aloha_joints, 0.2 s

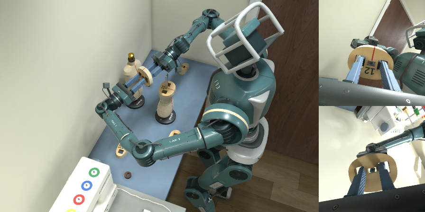R joints 81 46 -77 129 50 -35 57, 436 22 431, 48 82 -31, -79 56 25, 29. L joints 72 34 -81 70 5 86 -82, 460 56 430, -48 -82 30, -79 55 26, 39. Torso joints 426. Base. Camera 14 1032 1567, 21 -59 -78, -94 -34 0
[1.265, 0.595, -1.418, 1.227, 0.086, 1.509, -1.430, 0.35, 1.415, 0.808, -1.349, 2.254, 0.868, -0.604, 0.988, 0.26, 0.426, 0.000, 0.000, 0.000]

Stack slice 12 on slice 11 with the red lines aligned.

[1.261, 0.596, -1.417, 1.249, 0.083, 1.490, -1.433, 0.35, 1.415, 0.808, -1.349, 2.254, 0.867, -0.604, 0.988, 0.00, 0.426, 0.000, 0.000, 0.000]
